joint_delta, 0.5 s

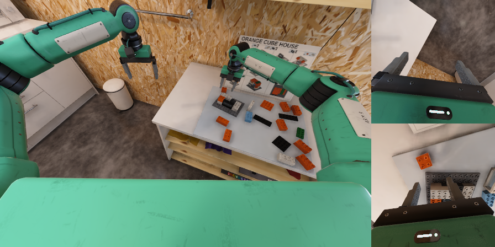R joints 82 30 -85 65 -97 88 59, 741 -243 76, 0 0 -100, -41 -91 0, 61. L joints 96 39 -86 94 95 -98 55, 620 199 235, 0 0 -100, 0 100 0, 110. Torso joints 554. Base. Camera 128 1 574, 57 1 -82, 1 -100 0

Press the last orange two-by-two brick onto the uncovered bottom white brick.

R496427494340497478317485 L500501500501500500501500
